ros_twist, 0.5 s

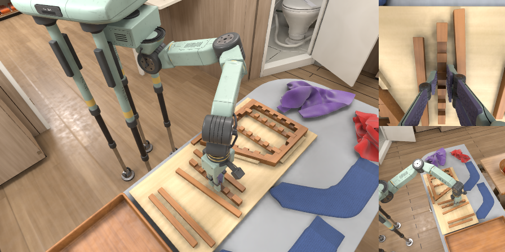R 654 -392 42, 0 -1 -100, -39 -92 0, 17. Camera 783 -760 735, -33 59 -74, 91 41 -9

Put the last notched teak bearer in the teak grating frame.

twist: {linear: {x: 0.052, y: 0.147, z: 0.097}, angular: {x: 0.00, y: 0.00, z: 0.00}}
gripper: {position: 0.000}
